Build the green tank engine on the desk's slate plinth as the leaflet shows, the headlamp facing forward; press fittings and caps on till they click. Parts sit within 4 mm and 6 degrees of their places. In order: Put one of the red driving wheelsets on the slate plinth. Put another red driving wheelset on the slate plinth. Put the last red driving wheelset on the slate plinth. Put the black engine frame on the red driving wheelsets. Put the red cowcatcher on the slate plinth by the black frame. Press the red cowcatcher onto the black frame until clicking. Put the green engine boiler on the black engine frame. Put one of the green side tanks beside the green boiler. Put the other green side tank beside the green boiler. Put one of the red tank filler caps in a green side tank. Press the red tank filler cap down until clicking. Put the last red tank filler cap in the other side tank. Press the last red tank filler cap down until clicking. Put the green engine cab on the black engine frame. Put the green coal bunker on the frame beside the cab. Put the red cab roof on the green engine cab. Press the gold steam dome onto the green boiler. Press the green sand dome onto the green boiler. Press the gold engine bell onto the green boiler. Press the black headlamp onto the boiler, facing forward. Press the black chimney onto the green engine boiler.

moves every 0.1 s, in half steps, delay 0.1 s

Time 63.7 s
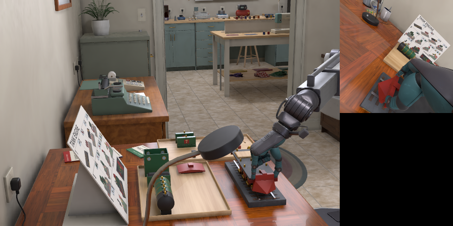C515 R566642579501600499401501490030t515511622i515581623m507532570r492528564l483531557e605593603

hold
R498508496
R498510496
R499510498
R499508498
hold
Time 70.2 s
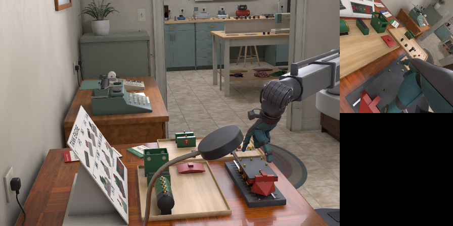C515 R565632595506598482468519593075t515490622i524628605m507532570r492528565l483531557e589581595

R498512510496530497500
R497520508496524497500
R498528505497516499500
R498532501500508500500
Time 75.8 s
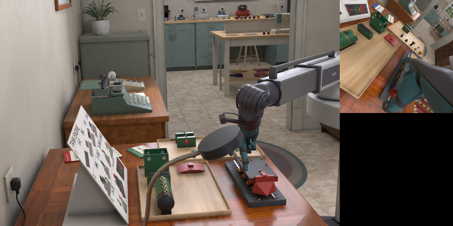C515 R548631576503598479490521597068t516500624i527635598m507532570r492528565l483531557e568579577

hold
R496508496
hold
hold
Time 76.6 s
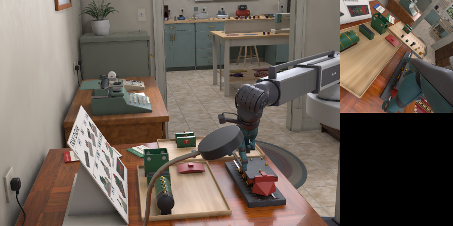C515 R547631576503598479488521597069t516498623i526633600m507532572r492529567l483531559e567580576

R455506496505468502500i494479511m499503508r500501503
R451508496505464502500r500501503l500501502
R451508496504464503500l500501502
R451508496504464503500r500500503l500500504
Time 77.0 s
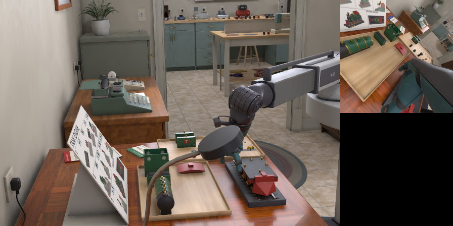C515 R539632576507598483467518593065t515490622i516605618m506536585r492531575l482532567e563581575

R451508496504464504500
R451508496504464504500
R451508496504464504500
R451508496504464504500
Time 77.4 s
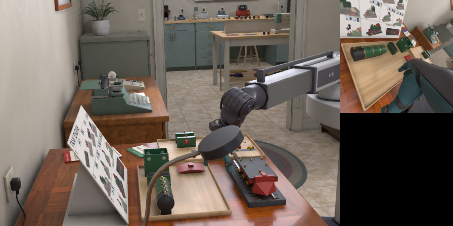C515 R529633576509599488443515581064t515490622i515603618m506536586r492531579l482532571e558582576

R451508496503464505500
R449510496503464505500
R452510497503464505500
R451508496503464505500
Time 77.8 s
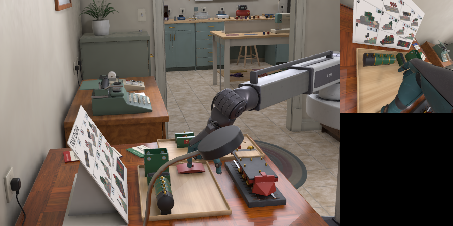C515 R518633576509599494423511563064t515490622i515603618m506536586r492531579l482532571e553584578

R451508496503464505500
R452508497500464504500
R452508497500464504500
R452508497501464506500
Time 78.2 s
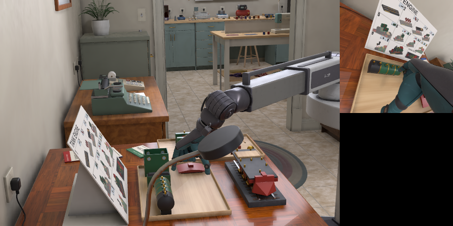C515 R508634575507600498409508540064t515490622i515603618m506536586r492531579l482532571e547585582

R451508496501464506500
R453510495499464507500
R452510497498466505500
R456512497498468505500
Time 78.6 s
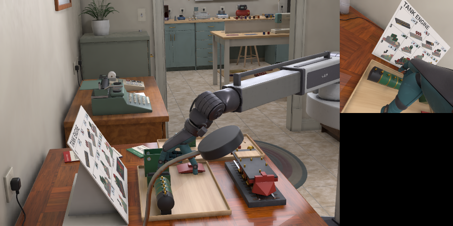C515 R497635575504600500401504515064t515490622i515603618m506536586r492531579l482532571e541587587

R462514496498472505500
R470514497499478503500
R479512497499484503500
hold
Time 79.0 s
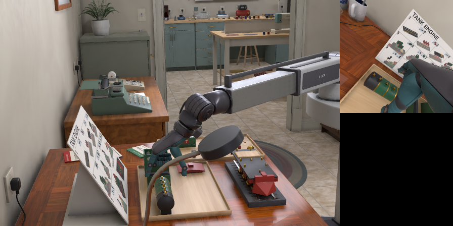C515 R489637575501600501400501494064t515490622i515603618m506536586r492531579l482532571e534589592

hold
R497504499500500500500
hold
hold
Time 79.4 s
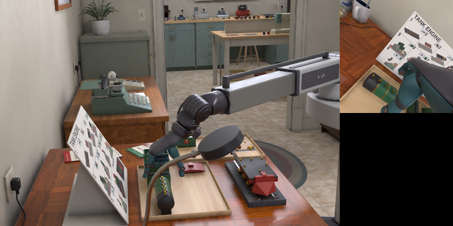C515 R488638575500600500400500490064t515490622i515603618m506536586r492531579l482532571e534589593

hold
Ri501500500m500502504
Ri504500501m499512519
Ri507500500m499536533
Ri506500501m500556531
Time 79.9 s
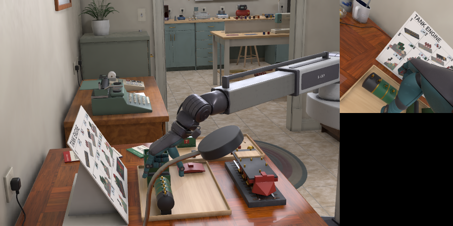C515 R488638575500600500400500490068t515490622i518604619m505543599r492531579l482532571e533589593

Ri504500500m501550517
Ri502500500m501536504
hold
hold
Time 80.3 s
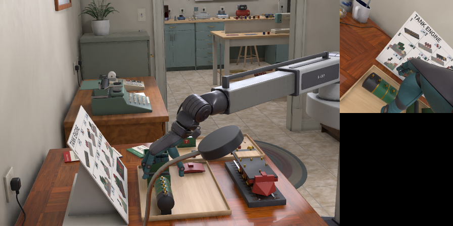C515 R488638575500600500400500490093t515490622i523604619m506600624r492531579l482532571e533589593

R499506498t500503500i500499500m500499499
R499510498502498499500t500506500i500495501m500494499
R499520498t500509500i500493502m500490500
R499530498t500510500i500491503m500489500
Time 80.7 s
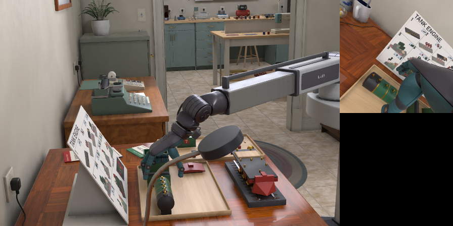C515 R488638575500600501401500489091t515494622i524600620m506600623r492531579l482532571e533590593

R498540496t500505500i500491502m500494500
R498546496t500505500i500493502m501495500
R499548498t500504500i500499500
R499544498t500500501i500498500m500499500
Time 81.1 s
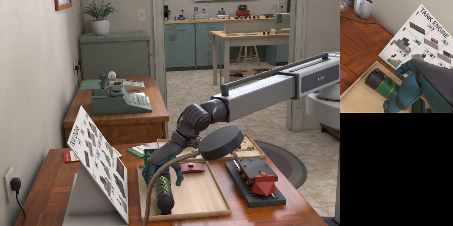C515 R488646575500600501401500489073t515502622i523591623m506591623r492531579l482532571e533596593

R499534498t500505501i500496501m500497500r500500498l501500499
R499526498t499500500i500499500m499500500r500500499l501500500
R499518498t500502499
R499512498m500501500
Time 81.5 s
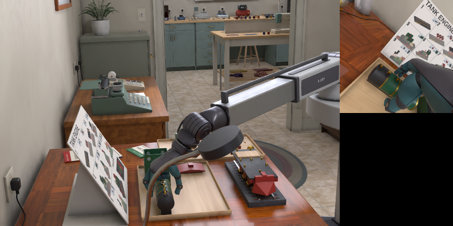C515 R488652575500600501401500489069t515505623i524589623m506589623r492531578l482532570e533602593

R499508498
hold
R498506496r499500500
hold
Ri500499500m500498500
Rt500504500i500496500m500495500
Rt500507500i500493500m500491500
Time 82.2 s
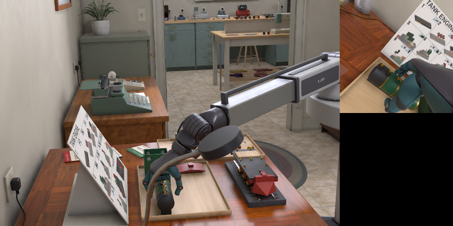C515 R488653575500600501401500489069t515506622i524590623m506590623r491531578l482532570e533603593

Rt500510500i500490500m500490500
Rt500509500i500489500m500489500
Rt500507500i500494500m500495500
Rt500494500i500498500m500501500
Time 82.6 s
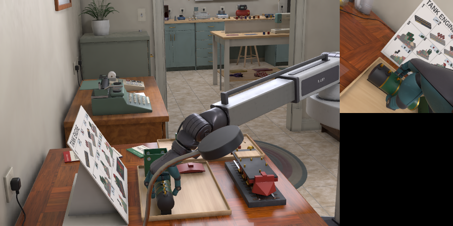C515 R488653575500600501401500489052t515513622i524581623m506580623r491531578l482532570e533603593

Rt501507499i500494500m500494498r500500498l501500499
Rt501521496i499488499m500487497r501499496l501500497
Rt502532492i498482498m499482495l502499496
R499502498i498483497r500499496l502500496
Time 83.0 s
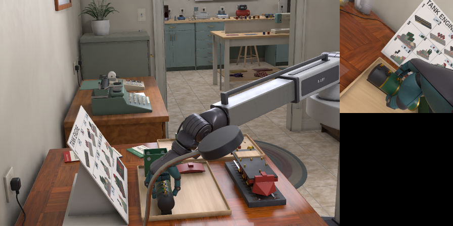C515 R488653575500600501401500489047t515515622i524577623m506577622r491531577l482532569e533603593

R499486498t503533489i498479496m499480494r500499496l502500496
R497466499r500499496l501500496
R497444499t503534489i499481496r500499496l501499496
R499434498r500499496l501499496
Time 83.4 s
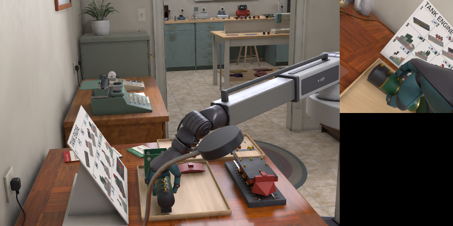C515 R488649575500600501401500489046t515515622i523575623m506575623r492529572l483531563e533600593

R499438498r500499496l501500496
R499458498m500482495r500499496
R499480498r500500496
R498496496
